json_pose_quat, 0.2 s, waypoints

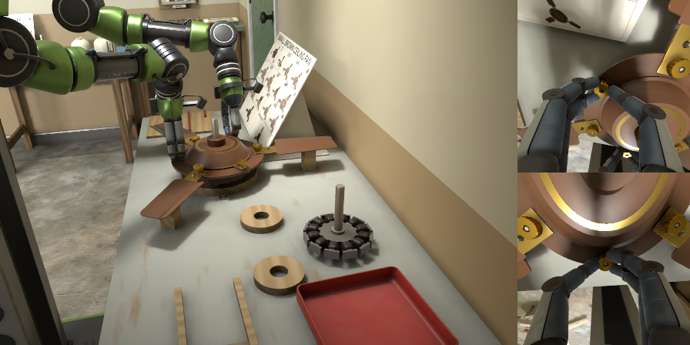R 332 37 84, -1 -7 -100, 1 -100 7, 10, tips 0 -14 144, 12 12 145, -12 14 146. L 486 107 85, 0 7 -100, 4 -100 -7, 10, tips 0 14 144, 12 -15 146, -12 -12 146. Base. Camera 312 -995 526, 19 87 -45, 97 -23 -4
{"right": {"position": [0.332, 0.037, 0.084], "rotation": [0.035, 0.999, 0.005, -0.003], "gripper": 0.010, "thumb": [0.000, -0.014, 0.144], "index": [0.012, 0.012, 0.145], "middle": [-0.012, 0.014, 0.146]}, "left": {"position": [0.486, 0.107, 0.085], "rotation": [0.036, -0.999, -0.019, -0.001], "gripper": 0.010, "thumb": [0.000, 0.014, 0.144], "index": [0.012, -0.015, 0.146], "middle": [-0.012, -0.012, 0.146]}, "base": [0.000, 0.000, 0.000]}

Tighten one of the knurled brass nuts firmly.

{"right": {"position": [0.332, 0.037, 0.085], "rotation": [0.026, 0.959, -0.282, -0.007], "gripper": 0.000, "thumb": [0.000, 0.014, 0.128], "index": [0.012, -0.010, 0.135], "middle": [-0.012, -0.011, 0.134]}, "left": {"position": [0.485, 0.107, 0.086], "rotation": [0.027, -0.959, 0.281, -0.009], "gripper": 0.000, "thumb": [0.000, -0.016, 0.125], "index": [0.012, 0.013, 0.132], "middle": [-0.012, 0.013, 0.133]}}
